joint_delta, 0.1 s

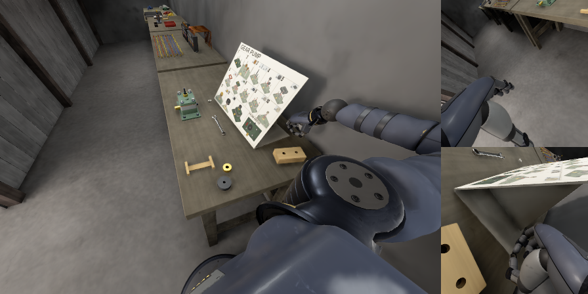R joints 89 125 -105 107 77 -38 -7, 271 -660 928, -6 -22 -97, 99 -16 -2, 2, tips 18 34 107, 19 58 108, 7 45 63, -10 43 56, -22 42 51. L joints 80 101 -66 121 105 -64 -10, 400 399 1093, 0 0 -100, -87 50 0, 96, tips 15 12 123, 21 -106 124, 4 -106 125, -13 -107 122, -28 -104 102. Torso joints 709. Base. Head -42 48. Camera 108 -53 1419, 50 -45 -74, -67 -74 0

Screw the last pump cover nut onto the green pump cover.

R486528507569512468523498t501507496i501494496m500500501r500500500l500500501 L501499502499501498501500 B500500500
